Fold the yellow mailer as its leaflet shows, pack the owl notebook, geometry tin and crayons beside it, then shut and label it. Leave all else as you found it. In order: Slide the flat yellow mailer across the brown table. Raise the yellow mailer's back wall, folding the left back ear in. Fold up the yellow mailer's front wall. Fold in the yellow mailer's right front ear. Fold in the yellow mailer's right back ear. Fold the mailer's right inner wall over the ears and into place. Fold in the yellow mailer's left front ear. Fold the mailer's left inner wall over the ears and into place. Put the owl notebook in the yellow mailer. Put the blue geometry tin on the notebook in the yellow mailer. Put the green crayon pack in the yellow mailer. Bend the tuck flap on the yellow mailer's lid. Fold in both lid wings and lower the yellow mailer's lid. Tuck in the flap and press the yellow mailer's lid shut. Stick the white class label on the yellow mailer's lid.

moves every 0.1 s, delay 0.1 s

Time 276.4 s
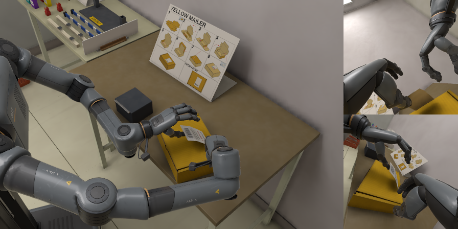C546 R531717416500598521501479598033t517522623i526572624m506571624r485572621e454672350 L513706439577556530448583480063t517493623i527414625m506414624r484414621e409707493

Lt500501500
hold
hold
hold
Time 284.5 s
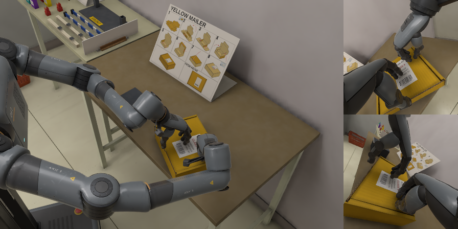C546 R525729426500599516495484599006t517535624i525558625m506558625r486559621e454677356 L498724434489599495408487462063t517493623i527414624m506414624r484414621e419693492

Rt497478502 L495511496e500498506
L500514498e501497505
Rt498480502 L501515498500500501500e500499503
Rt498481502 L501510499e499501501
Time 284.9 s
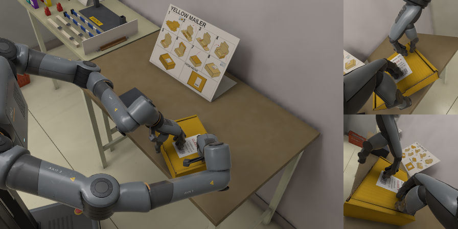C546 R525729426500599516495484599008t516534623i525558625m506558625r486559621e454677356 L496729433488599495408487462062t517493623i527414624m506414624r484414621e419692495

L501508499
Rt499482502
Rt499483503 Lm500500501
R501512495 L502506500i500500501
R501508497t499484503 L501499500
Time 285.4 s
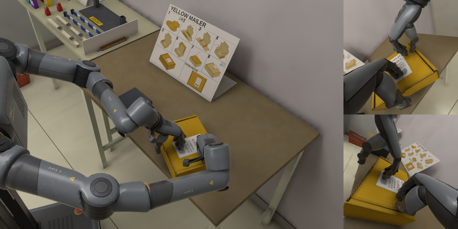C546 R525729426500599516495484599008t516534623i525558625m506558625r486559621e454677356 L495729433489599495408488462063t517493623i527414624m506414624r484414621e419692495

R501503498t500484502 L500490500
R500496497t500485502 L499482502
R499490497t500489501 L497479503
R499484498t501500500 L494480504
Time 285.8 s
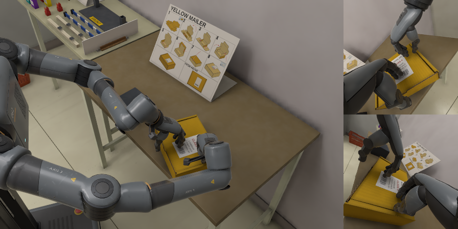C546 R525727426499599515495485599019t516523626i525558625m506558625r486559621e454675354 L495724434488599495409486462063t517493623i527414625m506414625r484414621e420691496

R499483498t500509499 L492482506
R500490499t500513498 L495490506
R500497501t500511498
hold
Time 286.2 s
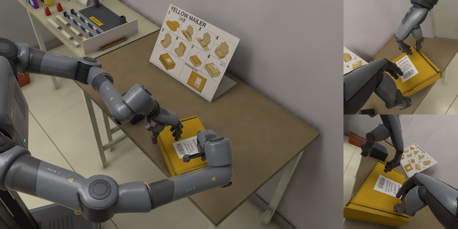C546 R525722425499599515495485599011t516530625i525558625m506558625r486559621e454673353 L493717436488599495409486462063t517493623i527414625m506414625r484414621e420690498

hold
Rt500502500
R499500499 L499500499
L499500499
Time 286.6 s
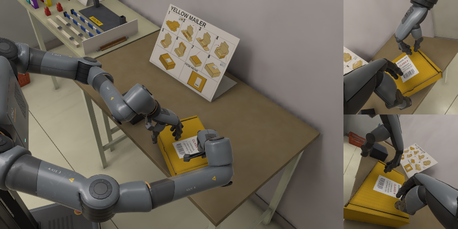C546 R525722425499599515495484599007t517535624i525558625m506558625r486559621e454673353 L493718436487599495409486462063t517493623i527414625m506414625r484414621e420690498

hold
hold
R495492486500501500500t500495500i500505500m500505500r500505500 L490495509501502496500
R490482471501502500500t500489500i501510500m500511500r499509500 L480490519503505492500
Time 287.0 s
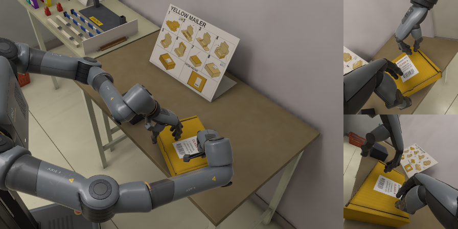C546 R524721423499599515495485599008t517535624i525559625m506559625r486560621e454673350 L491717437490599495408489463063t517493623i527414625m506414625r484414621e418691500

R487475461501503500500t500484500i501515500m500513500r499510499 L473486526504507489500e481505540
R485474458501504500500t500482500i502517500m500514500r499512500 L470484529504508487500e476503544
R487477464501503500500t500482500i502518500m500515500r499515500 L469484531504508487500e471503544
R491484474501502500500t500487500i501513500m500514500r499513501 L470485531504507488500
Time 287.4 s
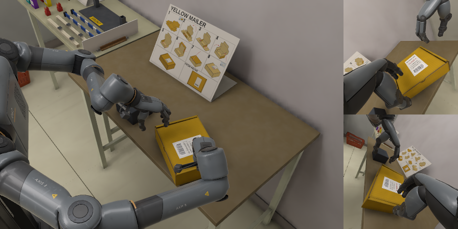C546 R518710406501599517500483599046t517515624i526579625m506576625r485574621e446667333 L479710450509600501404509474063t517493623i527414625m506414625r484414621e408693518

R496492486r499512500 L476488526504506490500
L483491518503505493500
R500500500 L492496509
hold
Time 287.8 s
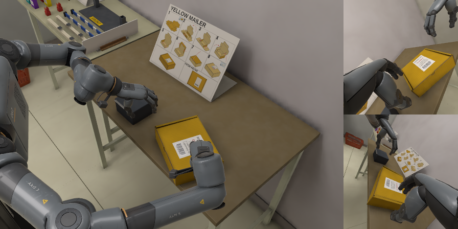C546 R517708403501598518501482598061t516508624i527586625m506585625r484586621e444666330 L472706458520598504404521481063t517493623i527414625m506414625r484414621e399693528

L501500500500500500500
hold
hold
hold
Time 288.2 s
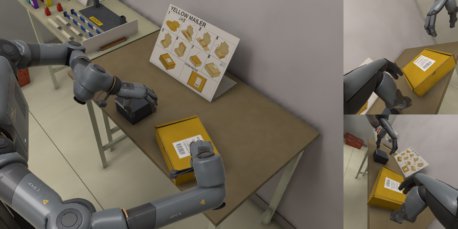C546 R517708402501598518501482598061t516508624i527586625m506586625r484586621e444666330 L472706458520598504404521481063t517493623i527414625m506414625r484414621e398693529

hold
hold
L501500501
hold
hold
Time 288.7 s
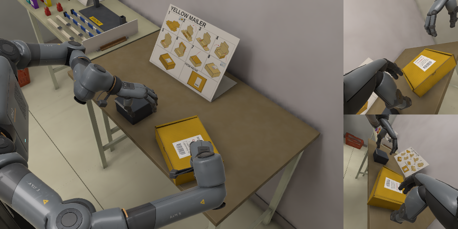C546 R517708402501598518501482598061t516508624i527586625m506586625r484586621e444666330 L473706458520598504404521481063t517493623i527414625m506414625r484414621e398693529

hold
hold
hold
hold
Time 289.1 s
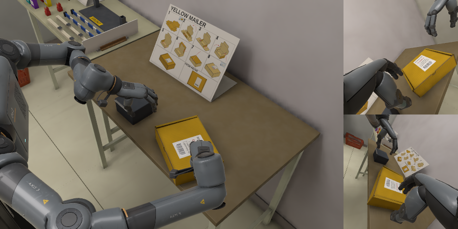C546 R517708402501598518501482598061t516508624i527586625m506586625r484586621e444666330 L473706459520598504404521481063t517493623i527414625m506414625r484414621e398693529

hold
hold
hold
hold
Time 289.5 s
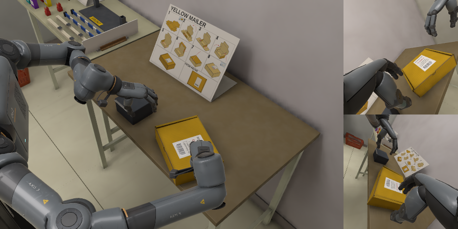C546 R517708402501598518501482598061t516508624i527586625m506586625r484586621e444666330 L473706459520598504404521481063t517493623i527414625m506414625r484414621e398693529

done
